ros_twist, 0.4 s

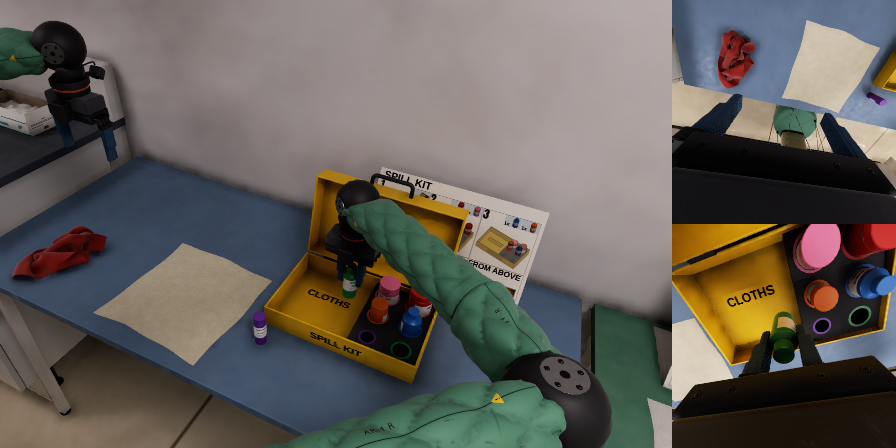R 792 -276 912, 1 0 -100, -6 -100 0, 33. L 678 296 1136, 0 0 -100, 0 -100 0, 110. Base. Camera 84 -507 1634, 74 29 -61, 40 -91 6

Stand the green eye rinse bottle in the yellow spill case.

right_twist: {linear: {x: -0.085, y: -0.224, z: 0.016}, angular: {x: 0.00, y: 0.00, z: 0.07}}
right_gripper: {position: 0.025}
left_twist: {linear: {x: 0.000, y: -0.003, z: 0.001}, angular: {x: 0.00, y: 0.00, z: 0.00}}
left_gripper: {position: 0.110}
cmd_vel: {linear: {x: 0.000, y: 0.000}, angular: {z: 0.000}}
